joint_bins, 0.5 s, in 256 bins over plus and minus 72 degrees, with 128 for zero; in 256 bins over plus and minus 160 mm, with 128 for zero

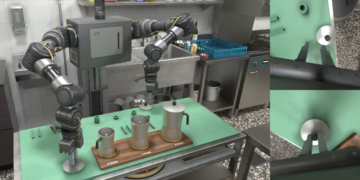R joints 94 35 -125 63 -61 17 79, 617 -421 49, 0 0 -100, -68 74 0, 17. L joints 106 12 -126 124 -54 -3 -113, 404 127 89, 0 -1 -100, -79 61 0, 34. Torso joints 839. Base. Camera 1397 -662 727, -75 52 -41, 56 83 3

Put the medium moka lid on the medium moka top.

145 127 127 137 116 134 109 18 127 128 129 136 126 123 159 78 128 128 128 128
